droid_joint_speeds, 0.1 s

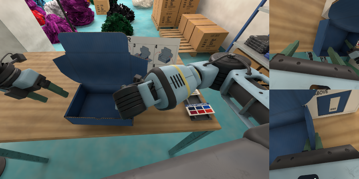R joints 112 21 -94 123 52 -104 114, 456 -70 69, 50 -15 -85, -26 -97 1, 9. L joints 106 56 -64 109 97 -86 38, 503 228 153, 7 -37 -93, -24 -91 34, 100. Torso joints 356. Base. Head -13 50. Camera 206 -19 473, 63 -15 -77, -23 -97 0

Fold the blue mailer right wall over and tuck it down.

[0.00, -0.02, 0.00, 0.01, 0.00, -0.02, 0.02, 1.00, -0.01, 0.02, 0.01, 0.02, 0.01, 0.01, 0.00, 0.09, 0.000, -0.015, -0.063, -0.01, 0.00, 0.00]
